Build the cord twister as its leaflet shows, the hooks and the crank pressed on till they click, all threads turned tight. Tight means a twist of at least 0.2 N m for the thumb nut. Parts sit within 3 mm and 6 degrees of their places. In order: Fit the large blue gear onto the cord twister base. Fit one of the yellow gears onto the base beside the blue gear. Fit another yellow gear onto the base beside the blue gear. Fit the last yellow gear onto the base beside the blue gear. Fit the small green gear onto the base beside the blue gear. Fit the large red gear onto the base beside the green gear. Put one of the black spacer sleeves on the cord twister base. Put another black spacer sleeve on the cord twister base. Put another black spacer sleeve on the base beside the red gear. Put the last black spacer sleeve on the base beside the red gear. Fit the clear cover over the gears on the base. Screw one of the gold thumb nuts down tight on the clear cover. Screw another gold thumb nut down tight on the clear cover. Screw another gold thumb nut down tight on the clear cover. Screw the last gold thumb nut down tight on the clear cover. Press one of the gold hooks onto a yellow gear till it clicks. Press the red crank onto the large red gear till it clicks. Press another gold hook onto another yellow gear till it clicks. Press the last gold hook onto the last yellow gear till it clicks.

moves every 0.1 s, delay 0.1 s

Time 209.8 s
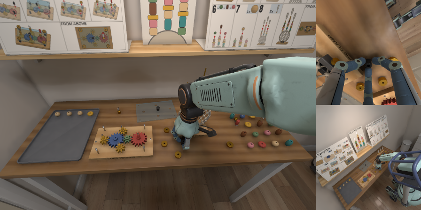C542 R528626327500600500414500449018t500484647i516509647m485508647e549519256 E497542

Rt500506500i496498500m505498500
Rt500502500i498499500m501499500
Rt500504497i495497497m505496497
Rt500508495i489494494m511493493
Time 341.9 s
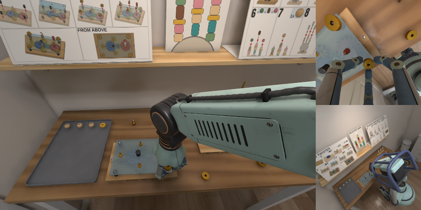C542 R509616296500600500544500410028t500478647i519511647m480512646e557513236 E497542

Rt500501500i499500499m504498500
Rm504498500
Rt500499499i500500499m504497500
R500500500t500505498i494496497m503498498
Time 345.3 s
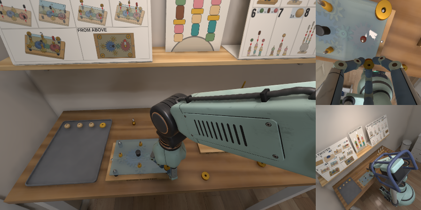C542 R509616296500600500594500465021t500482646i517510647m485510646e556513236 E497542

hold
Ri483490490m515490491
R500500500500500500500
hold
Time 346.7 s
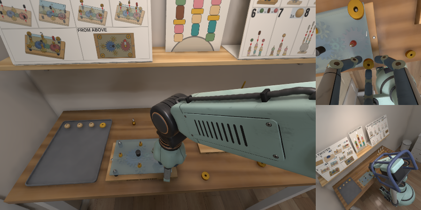C542 R509616296500600500579500438035t500474647i522513647m479513647e556513236 E497542

R500499500500453500500i499500500
R500500500500443500500
R500500500500441500500
R500500500500440499500
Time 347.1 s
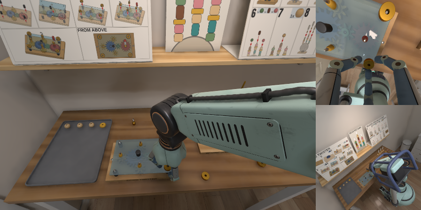C542 R509616296500600500600500492035t500474647i522513647m479513647e557513236 E497542

R500500500500441499500
R500500500499441500500
R500500500499440500500
R500500500500441500500
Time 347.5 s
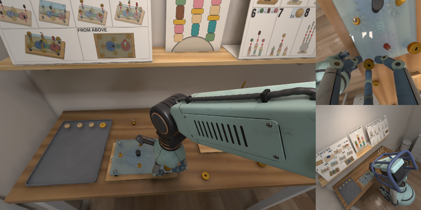C542 R509616296500600500568500574035t500474647i522513647m479513647e556513236 E497542

R500500500500440500500
R500500500500440499500
R500500501500441499500
R500500500500440500500
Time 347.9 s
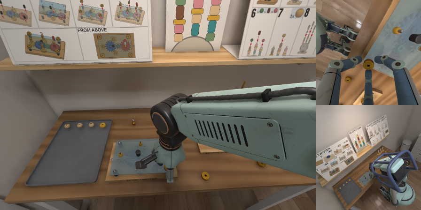C542 R509616296500600500486500599035t500474647i522513647m479513647e557513236 E497542

R500500500499441500500
R500500500500440499500
R500500500500440499500
R500500500500440500500
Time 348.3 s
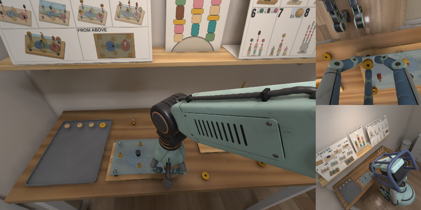C542 R509616296500600500409500541035t500474647i522513647m479513647e557513236 E497542

R500500500500439500500
R500500500500441499500
R500500500500441499500
R500500500500441499500
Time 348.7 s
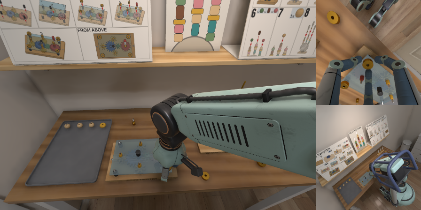C542 R509616296500600500407500463035t500474647i522513647m479513647e557513236 E497542

R500500500500440500500
R500500500499441500500
R500500500500441499500
R500500500500440499500
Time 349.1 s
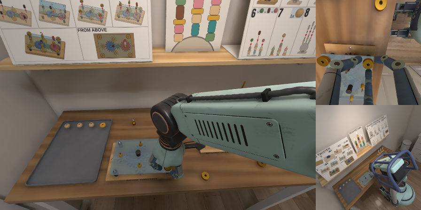C542 R509616296500600500470500405035t500474647i522513647m479513647e556513237 E497542

R501500500500445500500
R501500500500465500500
R500500500500487500500
hold
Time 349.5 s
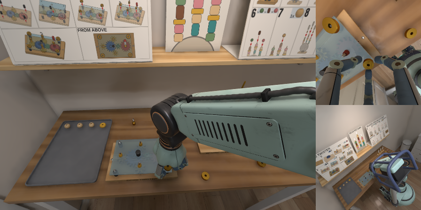C542 R509616296500600500544500410035t500474647i522513647m479513647e556513236 E497542

hold
Rt500505500i495497500m505497500
hold
Rt500505500i495497500m505497500
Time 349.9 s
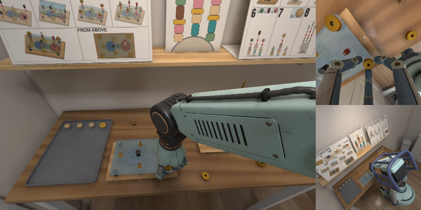C542 R509616296500600500544500410030t500477647i520512647m480512647e556513236 E497542

Rt500505500i495497500m505497500
Rt500505500i499499500m505497500
Rt500502499i496497498m503498498
Rt500507496i490494494m509494494
Rt500509495i486492492m512492492
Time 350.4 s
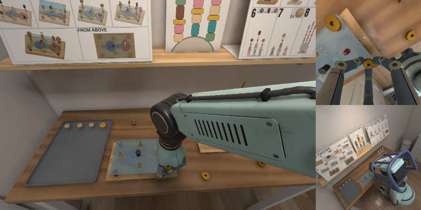C542 R509616296500600500544500410023t500480647i517510647m484510647e556513236 E497542

R500500500500504500500m512493494
R500500500500525500500i488493494
R500499500500547500500
R500499500500557500500t500509496i487493494m512493494
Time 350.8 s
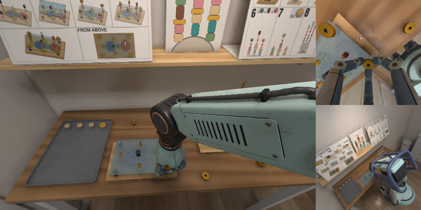C542 R509616296500600500520500402021t500481646i516509646m485509646e556513237 E497542

R500500500500559500500t500511495i485492492m514492492
R500500500501560500500t500512494i483492491m515491491
R500499500501560500500t500513494i483491491m516490491
R500499499500559501500
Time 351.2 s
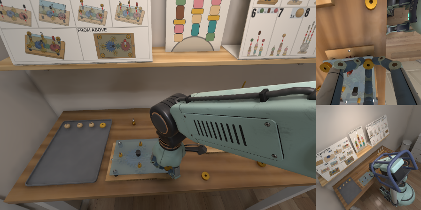C542 R509616296500600500436501423021t500481646i516509646m485509646e556513237 E497542

R500500499500559501500
R500500500500561500500
R500499500500559500500
R500499499500559501500
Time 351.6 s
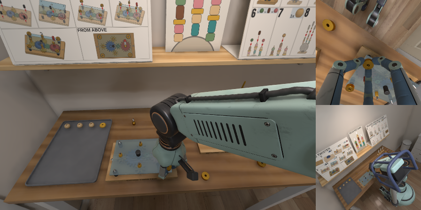C542 R509616296500600500400500502021t500481646i516509646m485509646e556513237 E497542

R500500499500560501500
R500500499500560500500
R500499499500559500500
R500499499500560500500
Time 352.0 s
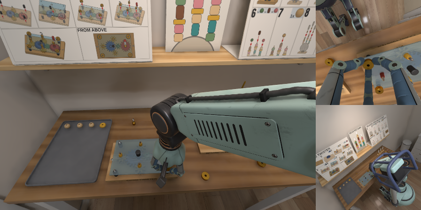C542 R509616296500600500439500579021t500482646i515509646m484509647e556513236 E497542

R500500499500559501500
R499500499501560501500
R499499499500559500500
R499499500500559500500
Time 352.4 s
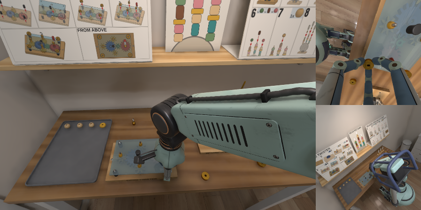C542 R509616296500600500524500597021t500482646i516510646m484510647e556513236 E497542

R499500500500559500500
R500500500501559501500
R500499500501560501500
R499499500500559500500
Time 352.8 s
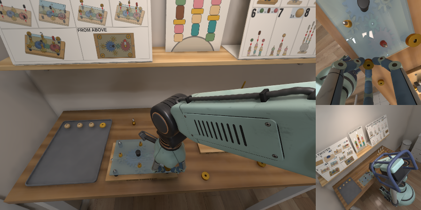C542 R509616296500600500591500541021t500482646i516510647m485509647e556513237 E497542

R499500500500559500500
R500500500501560500500
R500499500501555501500
R500499500500533501500
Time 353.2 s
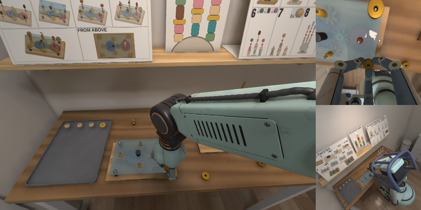C542 R509616296500600500589500455021t500482646i516509647m485509647e556513237 E497542

R500500500500512500500
Rt500510496i485493493m514492492
Rt500508497i488494494m512493494
Rt500506498i491495496m509495496
Rt500502499i497498499m503498499
Rt500499500i501500500m499500500
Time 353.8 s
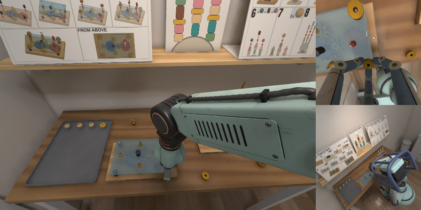C542 R509616296500600500579500438023t500480647i517510647m484510647e556513237 E497542

Rt500497500i502501500m497501500
Rt500496499i504502499m496502499
Rt500495499i505503499m494503499
Rt500497500i504502500m496502500
Ri502501500
R500500500500496500500
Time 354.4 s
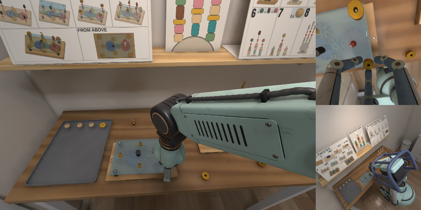C542 R509616296500600500579500438034t500475646i522512646m479512646e556513237 E497542

R500500500500475500500
R500500500500453500500
R500500500500443500500
R500499500499441499500
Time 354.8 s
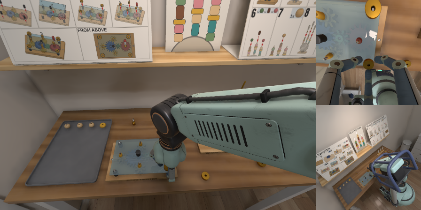C542 R509616296500600500598500482034t500475646i522513646m478513647e556513236 E497542

R500499500499441499500
R500500500500441500500
R500501500500441500500
R500500500500440500500
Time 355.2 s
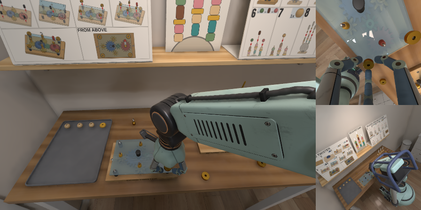C542 R509616296500600500576500565034t500475646i522513646m478513647e556513236 E497542

R500500500500441500500
R500500500500441500500
R500500500499441499500
R500500500499440499500
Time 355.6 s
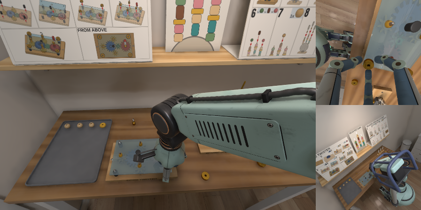C542 R509616296500600500508500600034t500475646i522513646m478513647e557513236 E497542

R500500500500441500500
R500500500500441500500
R500500500500440499500
R499500500500441499500
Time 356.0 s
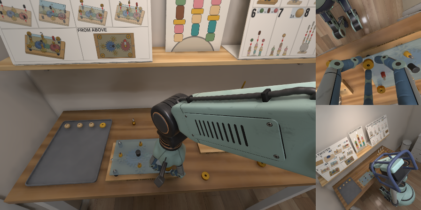C542 R509616296500600500427500568034t500475646i522513646m478513647e556513236 E497542

R500500500500440500500
R500500500500441500500
R500500500500441499500
R500500500500440499500
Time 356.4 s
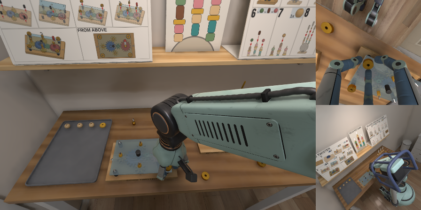C542 R509616296500600500401500486034t500475646i522513646m478513647e556513236 E497542

R500500500499440500500
R500500500500440500500
R500500500500440499500
R500500500500440499500
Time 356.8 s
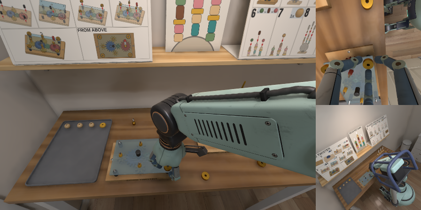C542 R509616296500600500449500414034t500475646i522513646m478513647e556513236 E497542

R500500500500440500500
R500500500500444500500
R500500500500466500500
R500500500
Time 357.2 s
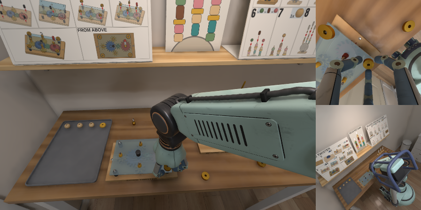C542 R509616296500600500534500406034t500475646i522513646m478513647e556513237 E497542

hold
hold
Rt500504500i496498500m504498500
hold
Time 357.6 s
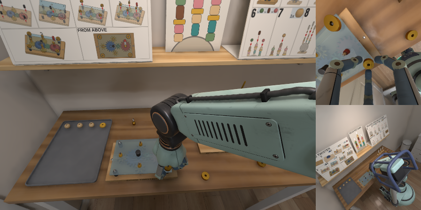C542 R509616296500600500544500410034t500475646i522513646m478513647e556513236 E497542

Rt500504500i496498500m504497500
Rt500504500i496498500m504497500
Rt500504500i496498500m504497500
Rt500499500i500499500m505498500
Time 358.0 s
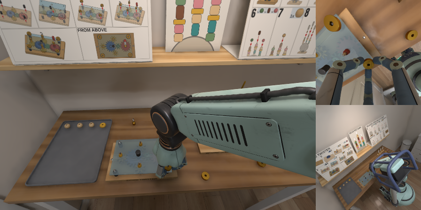C542 R509616296500600500544500410024t500480647i518510647m483510647e556513236 E497542

Rt500502499i497498498m503498498
Rt500508497i490494495m509495495
Rt500511496i487493494m511494494
hold
R500500500500513500500t500509496m511494494
R500500500500537500500
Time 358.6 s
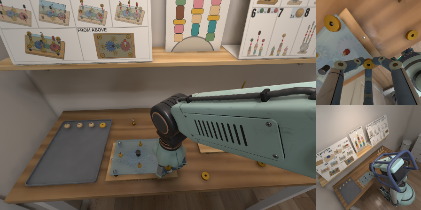C542 R509616296500600500542500409021t500482646i517510646m484509646e556513236 E497542

R500500500500554500500
R500500500500559500500t500509496i488493494m511493494
R500500500500560500500t500511495i486492493m513492493
R500500499500559500500t500512494i484492492m514491492
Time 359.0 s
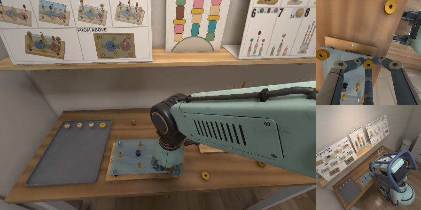C542 R509616296500600500465500406021t500481646i517509646m485509646e556513237 E497542

R500500499500559500500i483492491m515490491
R500500499500559501500t500513494
R500500500500559501500i485492492
R500500500500560500500
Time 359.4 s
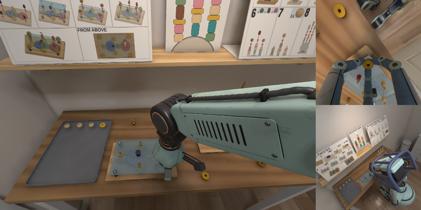C542 R509616296500600500405500469021t500481646i516509646m484508646e556513237 E497542

R500500499500560500500
R500499499500560500500
R500499499500560500500
R500500499501559500500
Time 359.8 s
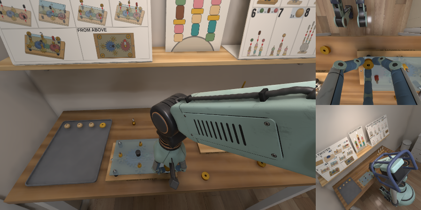C542 R509616296500600500416500555021t500482646i516510646m484508646e556513237 E497542

R500500499501560501500
R499499500500560501500
R499500500500560501500
R499500500500560500500
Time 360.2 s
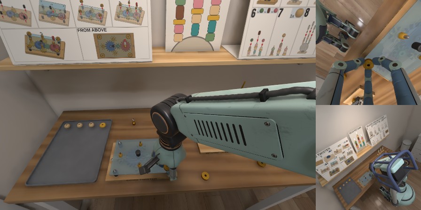C542 R509617296500600500503500600021t500482646i516510646m484509646e556513237 E497542

R499499500500559500500
R499500500501560500500
R500500500501558501500
R500499500501560501500
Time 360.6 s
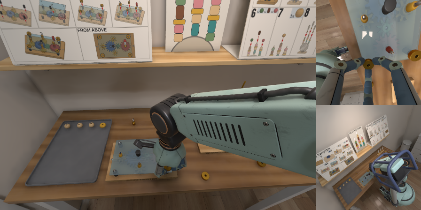C542 R509617296500600500572500569021t500482646i516510646m484509646e556513237 E497542

R499499500500560500500i486490492m516491491
R499500500500559500500
R500500500501560500500
R500499500501560500500
